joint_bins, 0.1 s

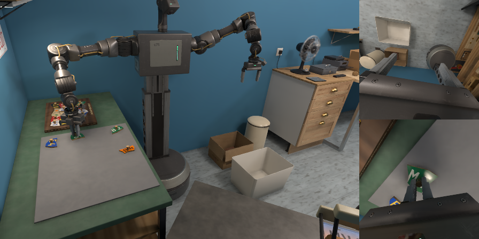R joints 83 81 -109 96 -64 -4 131, 364 -595 27, 0 0 -100, 45 89 0, 15. L joints -13 118 6 120 -69 19 129, 360 522 257, 0 0 -100, 0 -100 0, 110. Torso joints 793. Base. Camera 1589 -471 718, -82 33 -46, 35 93 4

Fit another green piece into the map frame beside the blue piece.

129 129 129 129 126 128 128 22 128 128 128 128 128 128 128 255 128 128 128 128
